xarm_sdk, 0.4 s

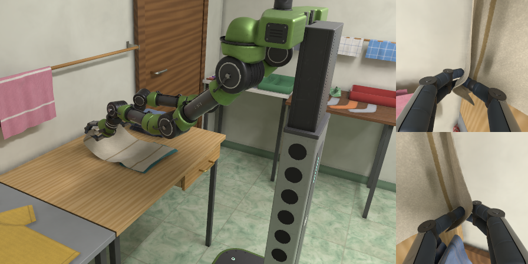R 867 -102 907, 91 -4 -41, 41 -2 91, 0, tips 0 -3 141, 12 6 145, -12 6 144. L 865 105 907, 91 5 -40, -40 -2 -91, 0, tips 0 3 141, 12 -5 144, -12 -7 144. Base. Camera -291 1252 1631, 41 -82 -41, -89 -46 5
right.set_servo_cartesian([866.7, -102.2, 906.8, 114.1, 0.0, 87.3])
right.set_gripper_position(0)
right.move_thumb(0.0, -3.4, 141.4)
right.move_index(11.5, 6.4, 144.9)
right.move_middle(-11.5, 6.2, 144.2)
left.set_servo_cartesian([864.7, 104.7, 907.1, -113.8, 0.1, -86.9])
left.set_gripper_position(0)
left.move_thumb(0.0, 3.2, 141.2)
left.move_index(11.5, -4.9, 143.8)
left.move_middle(-11.5, -6.8, 144.1)
base.move(0.0, 0.0, 0.0)

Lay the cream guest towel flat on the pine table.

right.set_servo_cartesian([840.9, -103.6, 908.0, 117.9, 0.2, 87.3])
right.move_thumb(0.0, 14.4, 130.1)
right.move_index(11.5, -10.4, 135.6)
right.move_middle(-11.5, -9.2, 136.4)
left.set_servo_cartesian([837.9, 104.3, 907.9, -117.7, -0.2, -86.9])
left.move_thumb(0.0, -13.5, 130.9)
left.move_index(11.5, 9.7, 136.2)
left.move_middle(-11.5, 8.3, 136.9)
